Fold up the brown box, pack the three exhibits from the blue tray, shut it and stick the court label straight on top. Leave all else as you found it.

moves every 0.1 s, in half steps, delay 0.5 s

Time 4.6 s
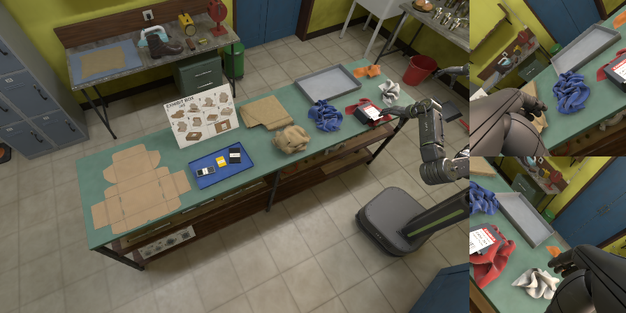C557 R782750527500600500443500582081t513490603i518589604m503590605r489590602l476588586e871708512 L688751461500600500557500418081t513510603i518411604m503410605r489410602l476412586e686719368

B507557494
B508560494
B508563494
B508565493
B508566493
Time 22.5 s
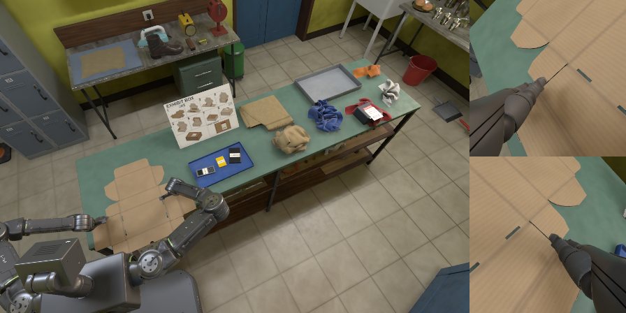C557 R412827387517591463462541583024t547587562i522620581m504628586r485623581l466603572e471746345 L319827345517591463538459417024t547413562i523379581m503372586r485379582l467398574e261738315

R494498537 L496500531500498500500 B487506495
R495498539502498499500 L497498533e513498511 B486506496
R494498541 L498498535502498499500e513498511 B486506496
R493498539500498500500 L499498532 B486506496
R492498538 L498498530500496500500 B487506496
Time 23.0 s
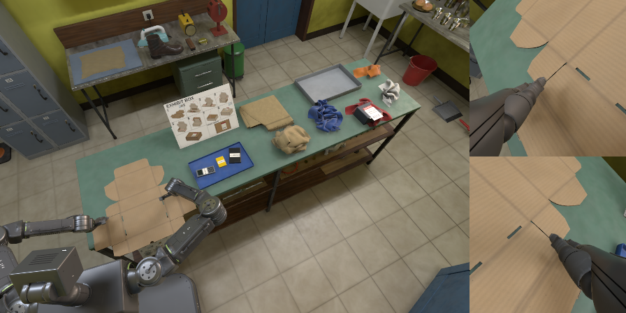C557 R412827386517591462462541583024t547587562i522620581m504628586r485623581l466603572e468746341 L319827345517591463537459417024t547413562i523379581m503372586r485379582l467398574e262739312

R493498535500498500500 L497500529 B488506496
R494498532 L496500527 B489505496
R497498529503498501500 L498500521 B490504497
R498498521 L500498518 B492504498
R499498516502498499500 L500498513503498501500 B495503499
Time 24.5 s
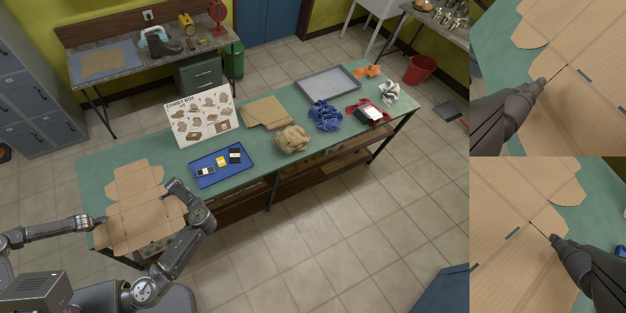C557 R412827387517591463462541583024t547587562i522620581m504628586r485623581l466603572e458747331 L319827346517591463538459417024t547413562i523379581m503372586r485379582l467398574e266740304

R504466482504486503500 L473498500503528501500
R501464472506476504500 L469492500503532501500
R499478455507468505500 L463492503504538500500
R496494435510462506500 L457494509507544501500
R492506410512456510500 L447496516507556501500
R485510388513450511500 L439498520509566500500e466510468
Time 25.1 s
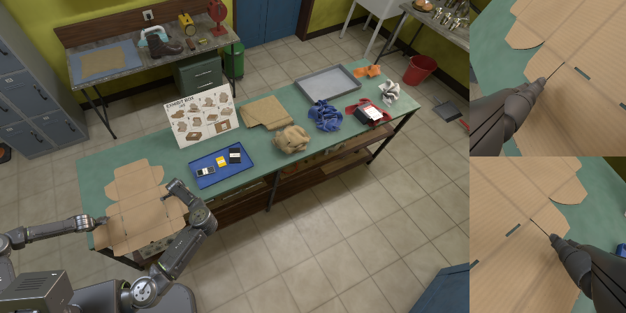C557 R413827387517592463461540583024t547587562i522620581m504628586r485623581l466603572e459748331 L318830346514592462532460414024t547413562i523379581m503372586r485379582l467398574e266742304

R480514373513446516500 L431500529511574499500e465520466
R475516369511444517500 L427504533511576499500
R471516373511446517500 L430508538510576497500
R469516383509450518500 L439510543512572496500
R468516404506456515500e518502475 L450512539509560495500
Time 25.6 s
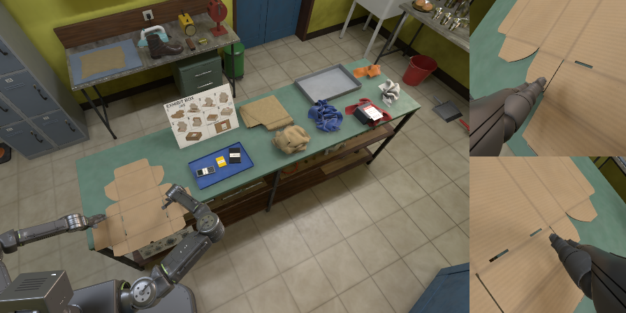C557 R413824379521594473444534575024t547587562i522620581m504628586r485623581l466603572e468747323 L311829348504593463509462408024t547413562i523379581m503372586r485379582l467398574e260741299

R470516423504466512500e504502491 L460510536509550495500
R470524446502474508500 L469508532507542496500
R473534460500480504500 L473508530507538496500
R479542473499486503500 L479508524505532497500
R486544482499490503500 L483508520505526497500
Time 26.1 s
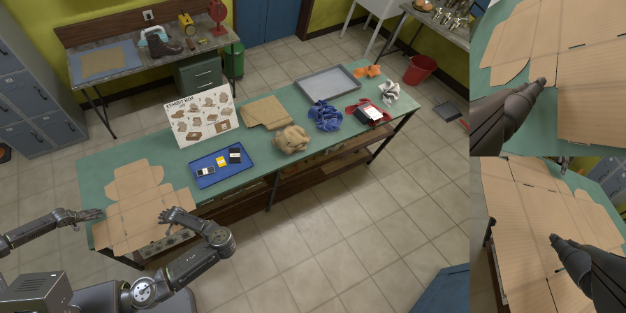C557 R407827352517598492414519547025t547587562i522620581m503628586r485622581l466603572e479750310 L295830356486595472454469417024t547413562i523379581m503372586r485379582l467398574e254746294

R493542490 L490504512
R497536495
R500534496
R501532497 L503502501502502499500
R499522498 L514514511511508486500
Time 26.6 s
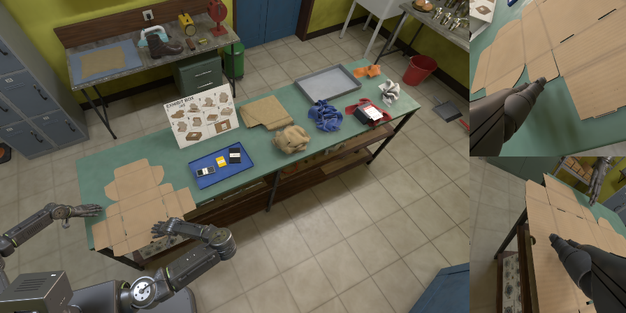C557 R401833340512599497405513529025t547587562i522620581m503628586r485622581l466603572e478751310 L288832364482597482429475434024t547413562i523379581m503372586r485379582l467398574e255753294

Rm501498502 L532528522521516471500
Rr499500500 L549540533530522458500
Rm501498503 L561546545535526450500
L570548552534526449500
L576546555531526450500
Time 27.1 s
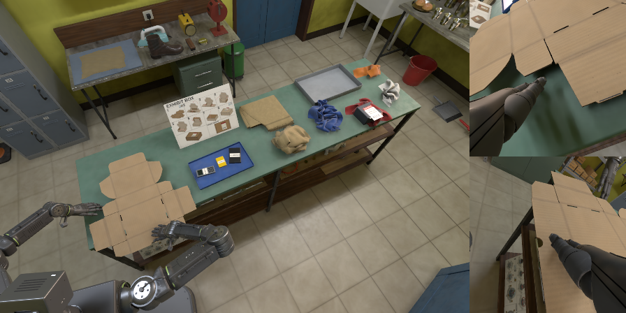C557 R400841339511599497404511527025t547587562i522620581m503630584r485623581l466603572e476754313 L287833366482597485424477439024t547413562i523379581m503372586r485379582l467398574e256755295

Rm501499501 L586540553524520459500
L593532549518512468500
Rr500499500 L588522540511506478500
Rm501498502r500499500 L579514531509502486500e646500560
R499492498r500499500 L557506518e611492542
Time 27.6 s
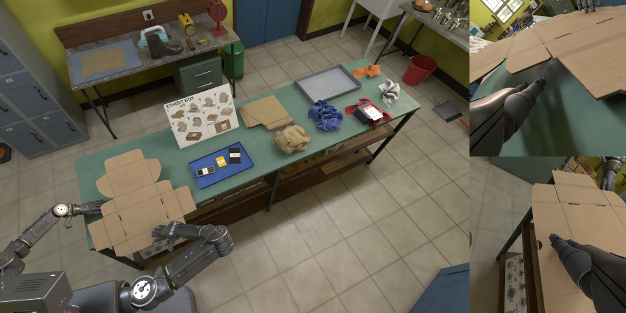C557 R400843339511599497404511527025t547587562i522620581m503630585r485623581l466603572e475755314 L298841374510599504414511451024t547413562i523379581m503372586r485379582l467398574e262772295

R499480498m500498503r500500499 L533500508e557492520
R499470498r499500498 Le516498505
R497464499r499501497
R490464503501504506500m498496503r499503496
R483470506504510516500m499500499r500503497
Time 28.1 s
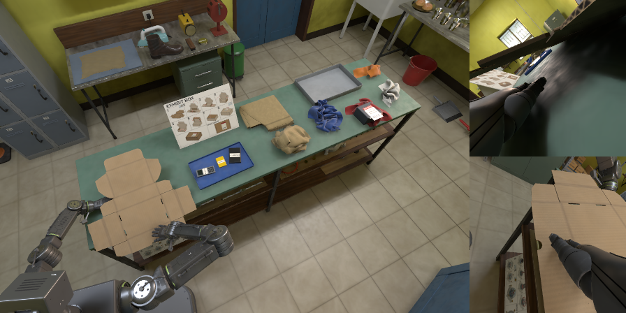C557 R400843339511599497404511527025t547587562i522620581m504629585r485622582l466603572e475755314 L317847385533593514415536462024t547413562i523379581m503372586r485379582l467398574e290783307

R469480514507518526500m500502497
R452490520507524530500
R427500529507530530500m500502498r500501498
R407506537506534529500r500500499
R392508544507536526500r500499500
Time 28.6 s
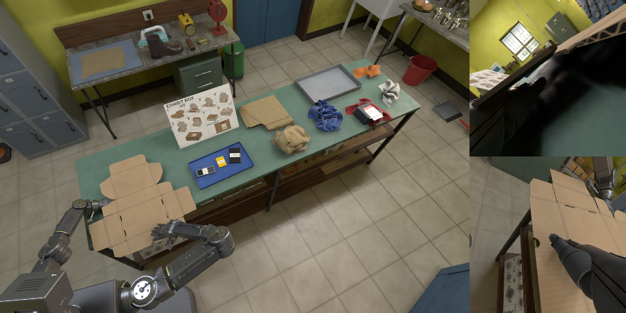C557 R400837340510599497404511528024t547587562i522620581m504627589r485620584l466603572e477753312 L321848387534593515415537462024t547413562i523379581m503372586r485379582l467398574e297782309

R389508546507536523500r500499501
R398508542508532520500
R412512534507526519500
R434522525507518514500e454562515
R454534515507512510500e461554507
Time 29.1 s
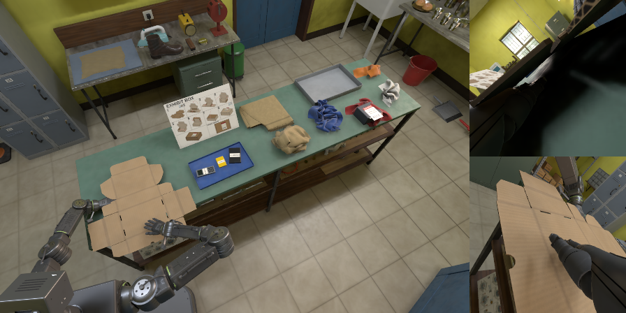C557 R388835345491600501411491544025t547587562i522620581m504629585r485622581l466603572e475758314 L321848387534593515415537462024t547413562i523379581m503372586r485379582l467398574e297782309

R472542507e471544501
R488546502e479538495
R494546501e484532495
R498548501m500497503r500499502e485528497
R498540501m500497504r500498503l501498502e485518501 Le497500499
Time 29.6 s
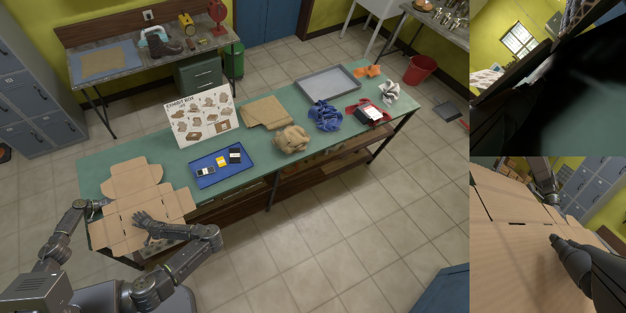C557 R368838354478597508424478561025t547587562i522620581m504629585r485621582l466603572e463774320 L321848387534593515415537462024t547413562i523379581m503372586r485379582l467398574e297782309

Ri500498502l501498502e487510505
R499520498i500498503r500496506l500498502
Rm500495507
R500516496493500495500i500497504m500494508r499494507
Ri500495506r499493509 Li499500500
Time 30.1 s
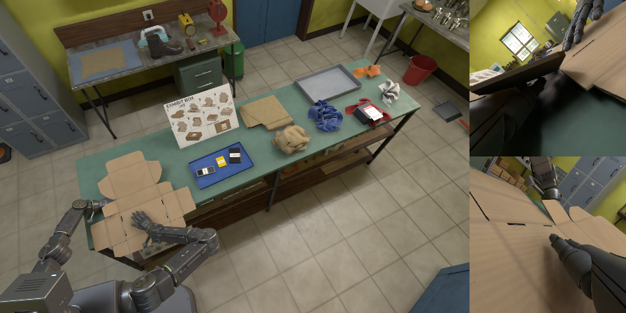C557 R364846356475596513427472562027t547587562i522622579m504633580r485625577l466604571e460782319 L321848386534593515415537462024t547413562i522380581m503372586r485379582l467398574e297782309

Ri500494507m500491510r499493509l500497504
Rm500491511r499492509l500496504 Lt500499498
Ri500494507m500491511r500492510l500496504 Li500499499
Ri500494507m500490511r500492509l500496504
Ri500494507m500488513r500491510 Lt501499497i501500500l500501500
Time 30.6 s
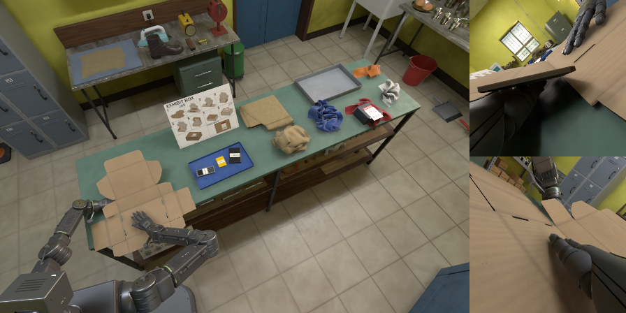C557 R364848357474595515427470562029t547587562i523624577m504634579r485626576l467605569e460784318 L321848386534593516415537462025t547413563i523380582m503372586r485379582l467398574e297782309

Ri500494507m500488512
Rm500488512r500491509
Rm500488512r500491509 Lt500498497l499497496
Ri500496505m500488512r500490509l500498503 Lt502499497
Rm500487512r500490510 Lt500498497
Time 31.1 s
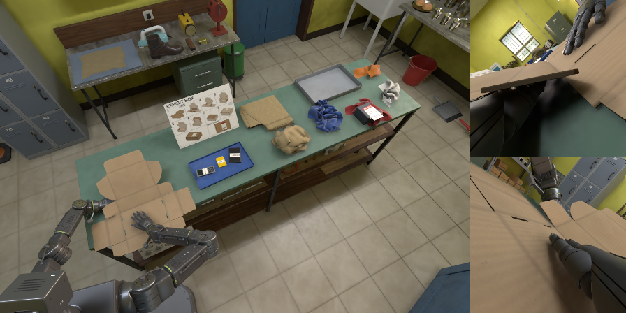C557 R364848357473595515427470562027t547587562i522622580m504632582r485624579l466603571e460784318 L321848386534593516415537463025t546413564i522379581m503372586r485379582l467398573e297782309

Rr500490510 Lt501498496
Ri500495505m500487513r500490510 L501492497497500499500
Rr500489510l501497503 L502478490484494495500e454500490
Rm500487513l501499501 L504460482463488490500t502499496e428492483
Ri500496503r500489510 L508444471447482485500e422484484
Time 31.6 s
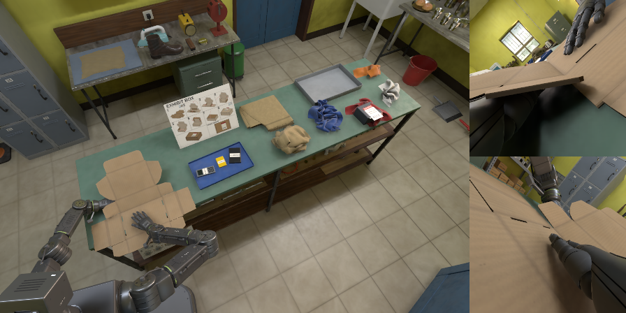C557 R364847357473595515427469561026t547587562i522621581m504630584r485623580l466602572e460784318 L321848386534593516415537463025t546413563i523379581m503372586r485379582l467399575e297782309

Ri500496503m499487512r500490509l500499501 L512434467437480478500t504499495e441474490
Rl500499501 L517430464436480477500
Ri500495504 L519432463438482476500t509501497
Rr499491509l500499500 L522436459442484478500t509502498
Rm499486513 L524442454444484479500
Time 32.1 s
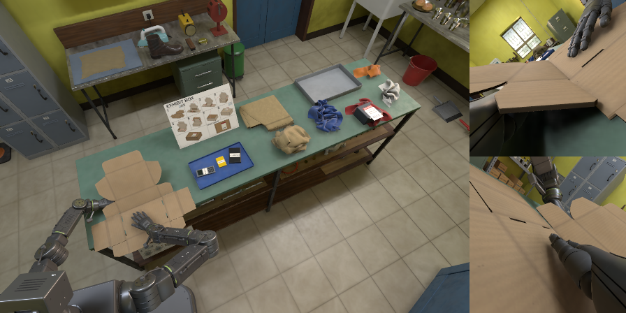C557 R364847357472595516427469561025t547587562i523620582m504629585r485621581l467602573e460784317 L321846386535593509417535457024t543412564i523379581m503372586r485379582l467399574e292782308

Ri500497503r499491510l500500499 L526448450452486484500t508503500
Ri500497504r500490510l500499501 L528458445464488491500t508503500e445494468
Rr500489511 L531470439479490499500t508503500e437490461
Rl500500501 L532482432494492505500t506503501l500501500
Ri499495505l500500501 L534494426505494511500t505503501
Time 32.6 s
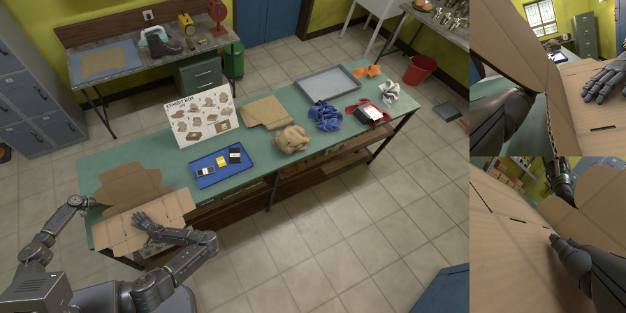C557 R364847357473595516427469561024t547587562i523619582m504629585r485622581l467602573e460784318 L325832378549583474429521432022t543410560i523379581m503372586r485379582l467398574e280777306

Ri499496505 L536508425514498513500t505503502
Rm499485513l500501499 L534518431516498514500t503503502l500497496
Ri500497504 L530526440517498516500t501502503
Ri500497503 L524526454514498513500t502503503
Rm500485514 L515518472
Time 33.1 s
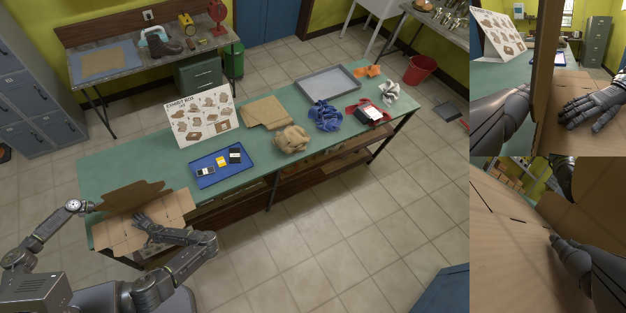C557 R364847357473595516427469561025t547587562i523620582m504629585r485622582l467602573e460784317 L331823365556573460437506422024t549412559i523379581m503372586r485379582l467399574e267774299

Ri500498502 L501502497503502501500t501501501l499498497
L486482525496506493500e509502509
L473470552492508488500e523510519
L465468572488508486500t497499500e539514532
L458478580489510488500t496499500e553516542
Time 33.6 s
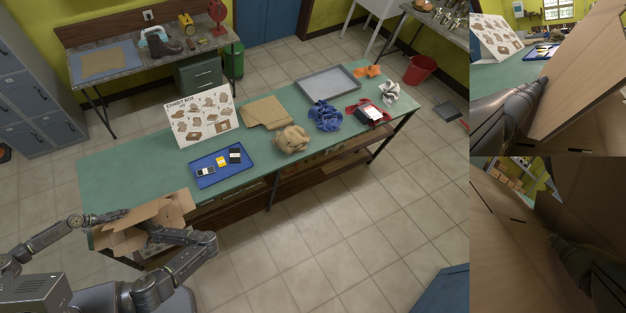C557 R364847357473595516427469561025t547587562i522620582m503629585r485622582l466603572e460784318 L338827352549582470439507421026t550414562i523379581m503372586r485379582l467399575e258771292

L454492582494512492500t495498500e568512553
Rm500484514 L454504577504516500500t499499500
Ri500498502 L456520568522520509500t498499500
L458536558540522516500
L456548554552522523500t499500500
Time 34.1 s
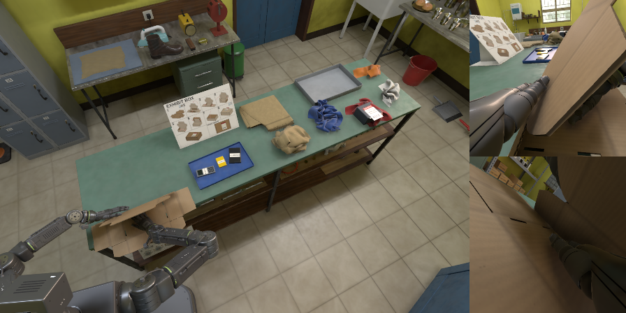C557 R364847357473595516427469561025t547587562i522620582m504629585r485622582l466603572e460784318 L335824358551579466437508423026t551415563i523379581m503372586r485379582l467399574e261772295

Rm499484515r500488510 L450552548558522526500
L442552541557522527500
L432546526548520527500
Ri500499502m499484514r500487511 L424536505534518523500t501500500
L416526489524516521500
